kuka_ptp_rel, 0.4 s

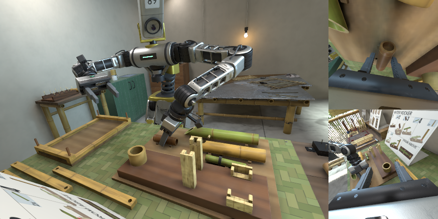R joints 84 21 -85 84 -74 29 -24, 540 115 239, 26 87 -41, 96 -29 0, 62. L joints 71 67 -90 98 107 -59 -66, 424 256 29, 3 -48 -88, 100 4 1, 46. Torso joints 392. Base. Camera 873 560 358, -79 -51 -35, -50 86 -12

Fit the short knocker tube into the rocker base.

R: PTP_REL {A1 -0.02, A2 -0.04, A3 0.02, A4 -0.08, A5 0.03, A6 0.03, A7 -0.05}
L: PTP_REL {A1 -0.19, A2 -0.06, A3 -0.02, A4 -0.08, A5 -0.11, A6 0.31, A7 0.17}
L: GRIP(0.0)
